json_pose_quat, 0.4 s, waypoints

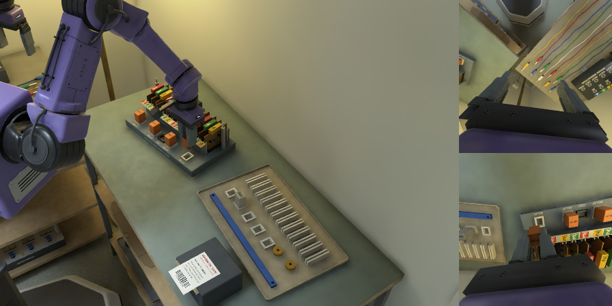R 435 -349 112, 0 0 -100, 37 93 -1, 21. L 443 217 266, 0 0 -100, 0 100 0, 94. Base. Camera -435 -858 1018, 66 29 -69, 40 -91 0
{"right": {"position": [0.435, -0.349, 0.112], "rotation": [0.002, -0.190, -0.982, 0.003], "gripper": 0.021}, "left": {"position": [0.443, 0.217, 0.266], "rotation": [0.000, -0.001, 1.000, 0.000], "gripper": 0.094}, "base": [0.000, 0.000, 0.000]}

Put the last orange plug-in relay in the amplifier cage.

{"right": {"position": [0.442, -0.339, 0.090], "rotation": [-0.001, -0.190, -0.982, 0.000], "gripper": 0.009}}
